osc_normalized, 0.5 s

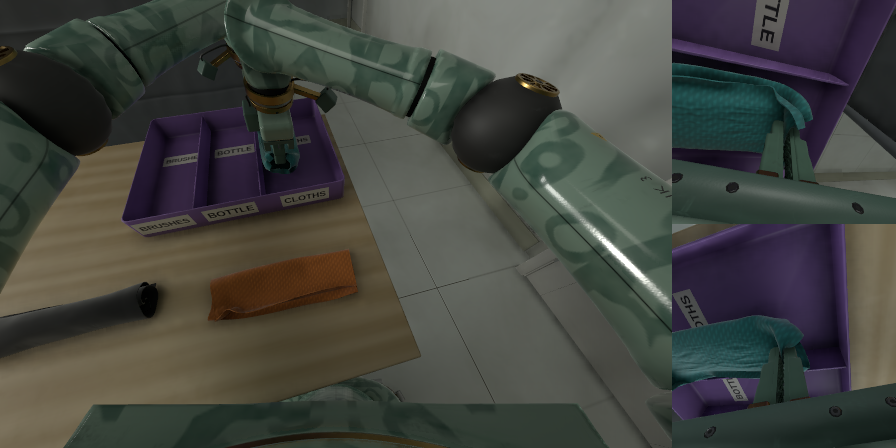R 582 112 92, 13 12 -98, -96 -23 -16, 3. L 753 156 89, 25 -4 -97, 94 26 23, 4. Base. Head 0 57. Camera 220 0 401, 54 0 -84, 0 -100 0

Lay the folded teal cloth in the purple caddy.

[0.019, -0.004, -0.311, 0.000, 0.000, 0.000, 1.00, 0.002, -0.016, -0.305, 0.000, 0.000, 0.000, 1.00, 0.000, 0.000, 0.000, 0.000, 0.000]
